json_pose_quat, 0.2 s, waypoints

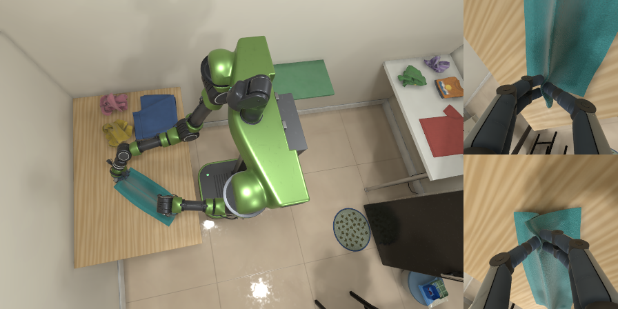R 653 -71 84, 13 13 -98, -70 -69 -18, 0, tips 0 -8 145, 12 7 146, -12 9 146. L 416 169 85, 28 27 -92, -65 -65 -39, 0, tips 0 12 144, 12 -3 147, -12 -2 145. Base. Camera 210 297 1524, -14 -27 -95, -98 19 9
{"right": {"position": [0.653, -0.071, 0.084], "rotation": [0.085, -0.918, 0.385, -0.036], "gripper": 0.000, "thumb": [0.000, -0.008, 0.145], "index": [0.012, 0.007, 0.146], "middle": [-0.012, 0.009, 0.146]}, "left": {"position": [0.416, 0.169, 0.085], "rotation": [0.184, -0.906, 0.374, -0.079], "gripper": 0.000, "thumb": [0.000, 0.012, 0.144], "index": [0.012, -0.003, 0.147], "middle": [-0.012, -0.002, 0.145]}, "base": [0.000, 0.000, 0.000]}

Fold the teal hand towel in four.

{"right": {"position": [0.666, -0.059, 0.108], "rotation": [0.108, -0.916, 0.384, -0.045], "thumb": [0.000, 0.022, 0.125], "index": [0.012, -0.017, 0.133], "middle": [-0.012, -0.015, 0.134]}, "left": {"position": [0.428, 0.182, 0.108], "rotation": [0.228, -0.895, 0.370, -0.096], "thumb": [0.000, -0.017, 0.126], "index": [0.012, 0.022, 0.131], "middle": [-0.012, 0.020, 0.132]}}
